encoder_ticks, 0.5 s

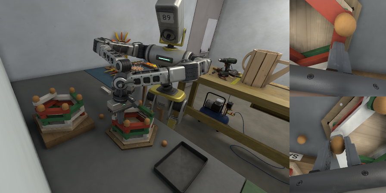R joints 100 26 -101 99 -82 82 -122, 427 -67 133, 0 0 -100, -25 97 0, 25. L joints 97 3 -108 59 105 -79 -52, 532 5 106, 1 0 -100, 97 -26 1, 0. Torso joints 431. Base. Camera 956 367 553, -76 -43 -48, -53 84 9
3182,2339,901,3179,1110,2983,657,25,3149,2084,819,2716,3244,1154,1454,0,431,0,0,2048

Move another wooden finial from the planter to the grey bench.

3212,2358,924,3189,1142,3018,648,0,3149,2080,802,2714,3254,1165,1451,0,430,0,0,2048
